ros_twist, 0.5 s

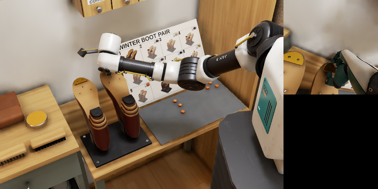R 488 -585 979, 0 0 -100, 18 -98 0, 16, tips 16 25 107, 17 67 108, 7 44 64, -10 43 57, -21 41 52. Base. Camera 368 581 1912, -1 -73 -68, -100 6 -4

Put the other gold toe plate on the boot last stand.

twist: {linear: {x: -0.004, y: -0.001, z: -0.013}, angular: {x: 0.00, y: 0.00, z: 0.00}}
gripper: {position: 0.001}
thumb: {thumb_x: 0.000, thumb_y: 0.000, thumb_z: 0.000}
index: {index_x: 0.000, index_y: 0.000, index_z: 0.000}
middle: {middle_x: 0.000, middle_y: 0.000, middle_z: 0.000}
ring: {ring_x: 0.000, ring_y: 0.000, ring_z: 0.000}
little: {little_x: 0.000, little_y: 0.000, little_z: 0.000}
cmd_vel: {linear: {x: 0.000, y: 0.000}, angular: {z: 0.000}}
